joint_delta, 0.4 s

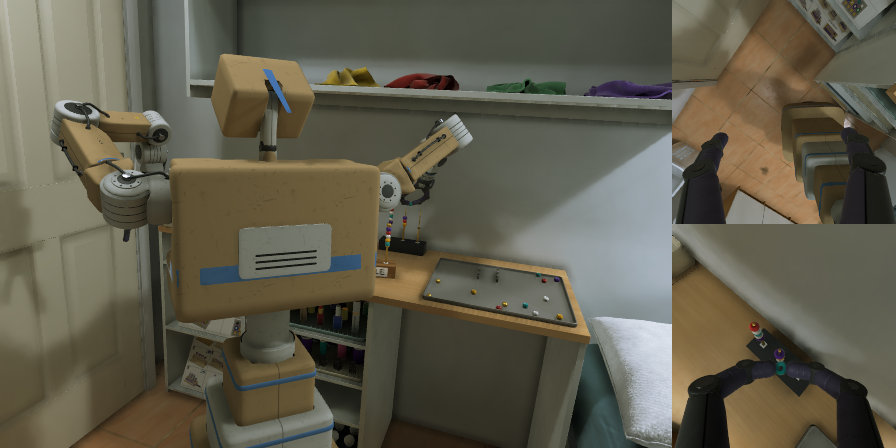R joints -10 122 -12 76 -30 31 -160, 451 -663 182, 56 -4 -83, -7 -100 0, 9, tips 0 -16 130, 0 9 130. L joints 122 26 -105 98 -84 25 -110, 409 216 136, 0 0 -100, 0 -100 0, 126, tips 0 75 146, 0 -74 147. Torso joints 387. Base. Camera -936 276 521, 88 -41 -25, -41 -91 5

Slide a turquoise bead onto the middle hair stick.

R490494504499509495499491t500504497i500492496 L500500500499500500499500 B500500500
